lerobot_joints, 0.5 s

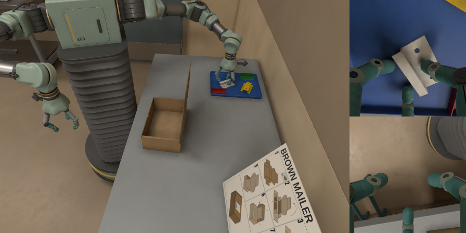R joints 97 35 -105 114 -117 92 115, 443 -140 140, 0 0 -100, -44 90 0, 64, tips 0 -40 147, 34 20 146, -34 20 147. L joints 117 113 -130 87 -126 88 -34, 181 688 21, 0 0 -100, 97 23 0, 43, tips 0 29 147, 25 -15 147, -26 -15 147. Torso joints 387. Base. Camera 1136 137 802, -68 17 -72, 25 97 0
{"right_j1.pos": 96.6, "right_j2.pos": 34.6, "right_j3.pos": -105.5, "right_j4.pos": 113.9, "right_j5.pos": -117.4, "right_j6.pos": 92.2, "right_j7.pos": 114.7, "right_grip.pos": 45, "right_thumb_x.pos": 0.0, "right_thumb_y.pos": -39.9, "right_thumb_z.pos": 146.6, "right_index_x.pos": 34.4, "right_index_y.pos": 20.3, "right_index_z.pos": 146.5, "right_middle_x.pos": -34.3, "right_middle_y.pos": 20.3, "right_middle_z.pos": 146.7, "left_j1.pos": 117.0, "left_j2.pos": 112.9, "left_j3.pos": -130.5, "left_j4.pos": 86.7, "left_j5.pos": -125.5, "left_j6.pos": 88.2, "left_j7.pos": -33.9, "left_grip.pos": 30, "left_thumb_x.pos": 0.0, "left_thumb_y.pos": 29.4, "left_thumb_z.pos": 146.8, "left_index_x.pos": 25.3, "left_index_y.pos": -15.0, "left_index_z.pos": 146.6, "left_middle_x.pos": -25.5, "left_middle_y.pos": -14.5, "left_middle_z.pos": 146.5, "t1.pos": 387.4, "forward.pos": 0.0, "left.pos": 0.0, "turn_left.pos": 0.0}

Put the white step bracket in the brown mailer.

{"right_j1.pos": 96.6, "right_j2.pos": 34.6, "right_j3.pos": -105.5, "right_j4.pos": 113.9, "right_j5.pos": -117.4, "right_j6.pos": 92.2, "right_j7.pos": 114.7, "right_grip.pos": 45, "right_thumb_x.pos": 0.0, "right_thumb_y.pos": -40.2, "right_thumb_z.pos": 146.7, "right_index_x.pos": 35.0, "right_index_y.pos": 20.4, "right_index_z.pos": 146.8, "right_middle_x.pos": -34.3, "right_middle_y.pos": 20.4, "right_middle_z.pos": 146.6, "left_j1.pos": 117.0, "left_j2.pos": 112.9, "left_j3.pos": -130.4, "left_j4.pos": 86.7, "left_j5.pos": -125.5, "left_j6.pos": 88.2, "left_j7.pos": -33.9, "left_grip.pos": 18, "left_thumb_x.pos": 0.0, "left_thumb_y.pos": 19.7, "left_thumb_z.pos": 146.8, "left_index_x.pos": 17.8, "left_index_y.pos": -9.6, "left_index_z.pos": 146.7, "left_middle_x.pos": -18.1, "left_middle_y.pos": -10.7, "left_middle_z.pos": 146.6, "t1.pos": 387.3, "forward.pos": 0.0, "left.pos": 0.0, "turn_left.pos": 0.0}
